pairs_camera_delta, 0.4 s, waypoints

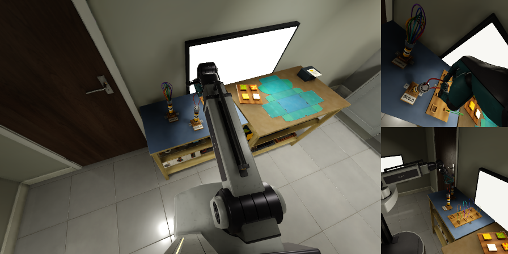R 46 -190 843, 10 64 76, -26 -72 64, 0, tips 18 40 104, 19 55 103, 7 33 79, -8 30 71, -18 31 63. Base. Camera 892, 0 -55 -84

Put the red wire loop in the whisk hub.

position x=+0 y=+4 z=+4 rotation rx=-1.3 ry=-1.6 rz=-0.1 thumb thumb_x=+0 thumb_y=+2 thumb_z=-1 index index_x=+0 index_y=-1 index_z=-1 middle middle_x=+0 middle_y=+0 middle_z=+0 ring ring_x=+0 ring_y=+0 ring_z=-1 little little_x=+1 little_y=+0 little_z=+0 | base forward=+0 left=+0 turn_left=+0.0
